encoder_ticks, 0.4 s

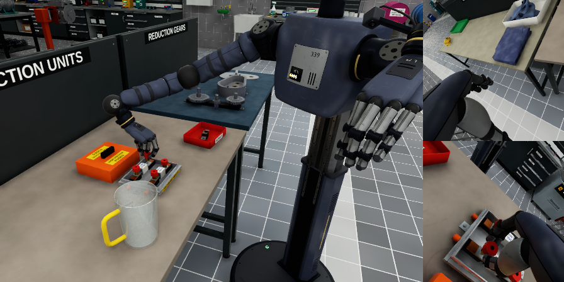R joints 49 40 -46 49 85 -106 -131, 502 -375 74, 0 0 -100, -68 73 0, 20, tips 15 29 124, 23 63 126, 6 64 125, -10 42 56, -22 42 51. L joints 49 75 -11 122 78 -100 34, 439 370 446, 0 0 -100, -100 0 0, 96, tips 15 12 123, 21 -106 124, 4 -106 125, -13 -107 122, -28 -104 102. Torso joints 896. Base. Camera 864 549 659, -51 -71 -48, -82 58 2
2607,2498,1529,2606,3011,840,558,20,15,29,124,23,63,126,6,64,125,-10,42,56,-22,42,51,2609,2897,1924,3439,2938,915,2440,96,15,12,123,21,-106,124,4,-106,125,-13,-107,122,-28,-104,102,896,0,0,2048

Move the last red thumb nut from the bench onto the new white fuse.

2606,2490,1527,2590,3006,848,548,5,17,46,119,22,54,123,6,57,122,-10,42,56,-22,42,51,2609,2897,1925,3439,2938,916,2440,96,15,12,123,21,-106,124,4,-106,125,-13,-107,122,-28,-104,102,896,0,0,2048
